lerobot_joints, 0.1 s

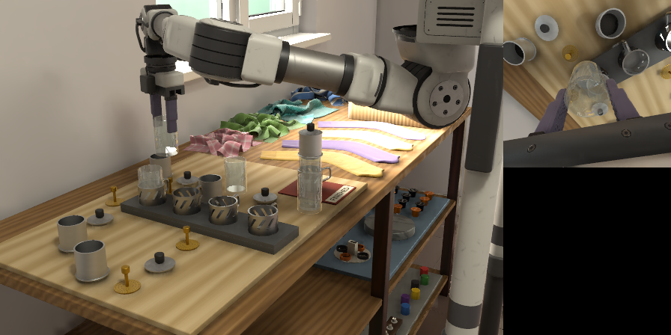R joints -47 104 90 86 77 91 -109, 808 27 200, 1 0 -100, -94 35 -1, 53. Torso joints 641. Base. Camera -30 996 540, 50 -80 -33, -85 -53 -2
{"j1.pos": -46.5, "j2.pos": 103.8, "j3.pos": 89.8, "j4.pos": 85.9, "j5.pos": 76.6, "j6.pos": 90.7, "j7.pos": -108.9, "grip.pos": 48, "t1.pos": 641.0, "forward.pos": 0.0, "left.pos": 0.0, "turn_left.pos": 0.0}

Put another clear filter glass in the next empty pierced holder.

{"j1.pos": -56.8, "j2.pos": 104.4, "j3.pos": 86.7, "j4.pos": 99.9, "j5.pos": 75.2, "j6.pos": 90.6, "j7.pos": -112.9, "grip.pos": 42, "t1.pos": 640.5, "forward.pos": 0.0, "left.pos": 0.0, "turn_left.pos": 0.0}
